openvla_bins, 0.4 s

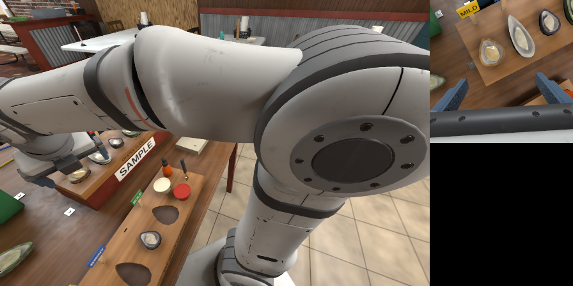R -339 63 410, -29 47 83, 69 -50 52, 110. Base. Camera 498, 0 -74 -68

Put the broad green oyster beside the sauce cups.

78 175 100 116 133 115 255 128 128 128
